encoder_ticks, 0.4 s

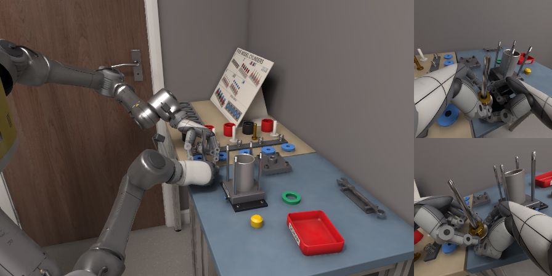R joints 31 25 -59 110 -10 -59 124, 619 51 16, 31 75 -59, 93 -38 1, 27, tips 13 19 134, 18 77 135, 7 48 68, -11 47 60. L joints 49 53 -68 117 32 -42 96, 620 56 44, -6 -60 -80, -100 9 0, 26, tips 14 -20 134, 16 -78 136, 7 -47 71, -11 -45 63. Torso joints 651. Base. Camera 444 -740 500, 21 89 -42, 97 -24 -2
2396,2331,1378,3294,1934,1377,3455,27,13,19,134,18,77,135,7,48,68,-11,47,60,2608,2653,1277,3384,2406,1567,3142,26,14,-20,134,16,-78,136,7,-47,71,-11,-45,63,651,0,0,2048

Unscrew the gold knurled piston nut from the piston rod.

2396,2330,1377,3291,1933,1378,3455,12,17,45,128,20,52,128,7,48,68,-11,46,61,2791,2704,1102,3313,2769,1805,2809,27,13,-21,134,16,-79,135,7,-47,79,-11,-44,71,651,0,0,2048
